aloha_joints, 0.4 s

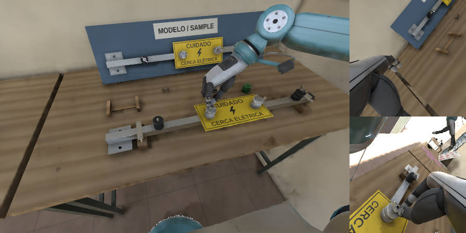R joints 113 63 -98 109 130 -64 -56, 440 -199 110, -3 10 -99, -6 99 10, 0, tips 15 41 124, 16 53 126, 6 45 63. L joints 125 86 -82 125 93 -81 27, 432 341 212, -1 0 -100, -97 26 1, 96, tips 15 33 110, 21 -126 110, 4 -126 112. Torso joints 225. Base. Head -14 51. Camera 176 -18 413, 61 -15 -78, -24 -97 0
[2.179, 1.493, -1.438, 2.190, 1.630, -1.412, 0.472, 1.00, 0.015, 0.033, 0.110, 0.021, -0.126, 0.110, 0.004, -0.126, 0.112, 1.966, 1.104, -1.713, 1.896, 2.276, -1.121, -0.980, 0.00, 0.015, 0.041, 0.124, 0.016, 0.053, 0.126, 0.006, 0.045, 0.063, 0.225, 0.000, 0.000, 0.000, -0.247, 0.895]

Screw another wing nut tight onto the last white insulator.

[2.179, 1.491, -1.438, 2.190, 1.630, -1.413, 0.472, 1.00, 0.015, 0.033, 0.110, 0.021, -0.126, 0.110, 0.004, -0.127, 0.112, 2.010, 1.220, -1.747, 2.062, 2.078, -0.938, -0.599, 0.00, 0.018, 0.055, 0.119, 0.018, 0.039, 0.120, 0.006, 0.045, 0.063, 0.225, 0.000, 0.000, 0.000, -0.245, 0.895]
